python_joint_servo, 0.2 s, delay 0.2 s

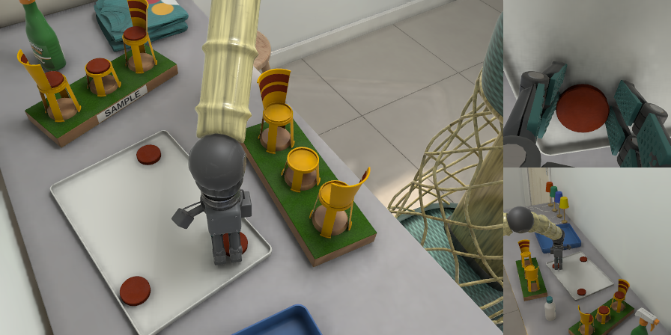R joints 109 13 42 88 117 51 72, 793 -10 22, -1 0 -100, -26 -97 0, 53. Torso joints 741. Base. Camera 942 434 797, -26 -58 -77, -91 41 0
arm.servo_j([1.897, 0.224, 0.741, 1.533, 2.037, 0.883, 1.259])
arm.gripper.move(0.053)
torso.move(0.741)
base.move(0.000, 0.000, 0.000)

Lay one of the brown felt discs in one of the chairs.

arm.servo_j([1.932, 0.236, 0.756, 1.549, 2.054, 0.911, 1.253])
arm.gripper.move(0.052)
